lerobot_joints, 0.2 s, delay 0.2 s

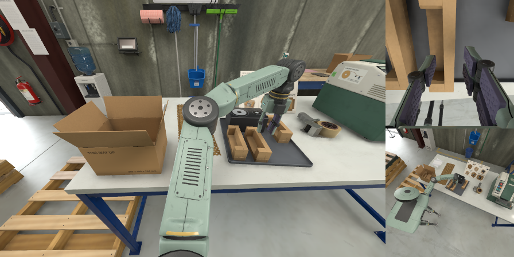R joints 12 114 87 64 70 103 -63, 640 -438 123, 0 0 -100, -27 -96 0, 39. Torso joints 611. Base. Head -12 35. Camera 242 -18 458, 80 -17 -57, -21 -98 0
{"j1.pos": 12.1, "j2.pos": 113.8, "j3.pos": 86.8, "j4.pos": 63.6, "j5.pos": 69.6, "j6.pos": 102.9, "j7.pos": -63.1, "grip.pos": 33, "t1.pos": 610.8, "forward.pos": 0.0, "left.pos": 0.0, "turn_left.pos": 0.0, "pan.pos": -11.9, "tilt.pos": 34.9}

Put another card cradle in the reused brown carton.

{"j1.pos": 10.7, "j2.pos": 111.9, "j3.pos": 87.7, "j4.pos": 67.0, "j5.pos": 70.5, "j6.pos": 100.3, "j7.pos": -64.3, "grip.pos": 33, "t1.pos": 610.8, "forward.pos": 0.0, "left.pos": 0.0, "turn_left.pos": 0.0, "pan.pos": -12.0, "tilt.pos": 34.9}
